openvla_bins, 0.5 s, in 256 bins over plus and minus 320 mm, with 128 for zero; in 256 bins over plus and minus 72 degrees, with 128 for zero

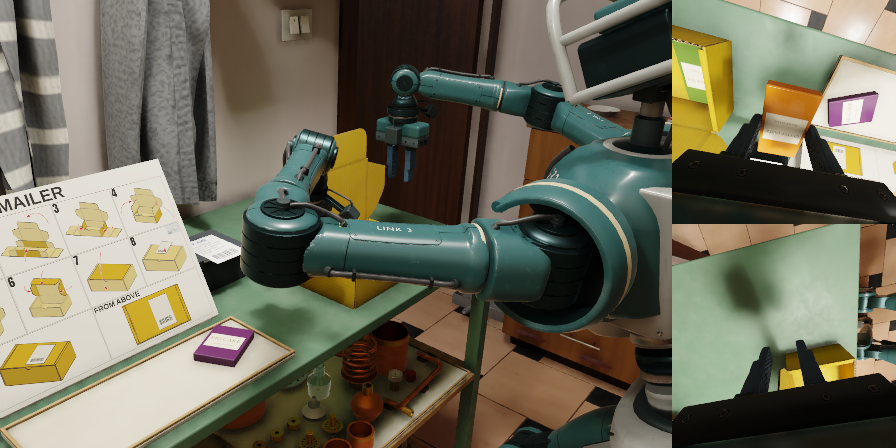R 145 -113 1419, -1 93 38, 77 25 -59, 33. L -79 62 1085, -22 83 51, -64 27 -72, 58. Base. Camera 1359, 2 -92 -38

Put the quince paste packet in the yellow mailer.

128 128 128 128 128 128 75 169 110 178 128 128 128 123 128 128 128
